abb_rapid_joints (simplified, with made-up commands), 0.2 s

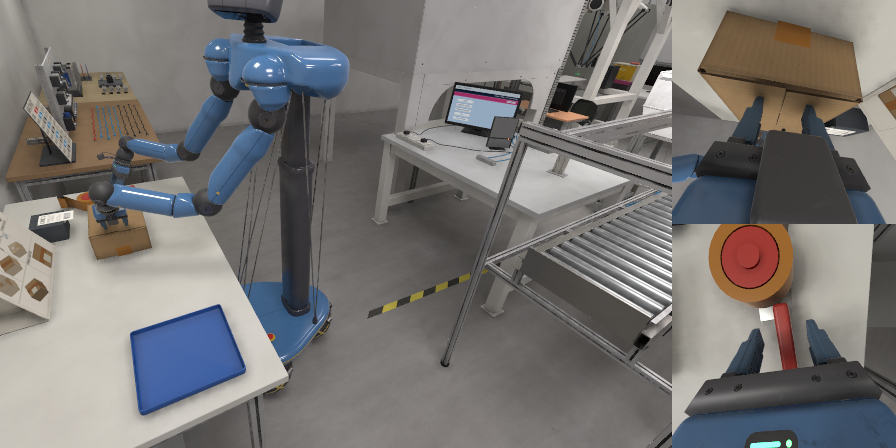R joints 45 30 64 23 -78 123, 555 -572 54, 46 8 -89, 18 -98 0, 60. L joints -22 29 75 31 -90 116, 565 -109 122, 0 -56 -83, 100 -1 0, 56. Torso joints 682. Base. Camera 475 1246 870, -46 -71 -53, -86 51 6
T_ROB_R: MoveAbsJ [45.1,29.5,63.9,23.0,-78.0,123.0], v10, fine, tool0;
T_ROB_R: g_MoveTo 60.4;
T_ROB_L: MoveAbsJ [-22.4,29.1,74.7,31.3,-89.6,115.6], v10, fine, tool0;
T_ROB_L: g_MoveTo 56.0;
Set_torso [682.0];
Set_base [0.0,0.0,0.0];

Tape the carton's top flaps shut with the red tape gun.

T_ROB_R: MoveAbsJ [44.0,32.0,55.5,23.2,-71.9,121.7], v200, fine, tool0;
T_ROB_L: MoveAbsJ [-22.6,29.2,73.6,31.3,-88.8,115.3], v30, fine, tool0;
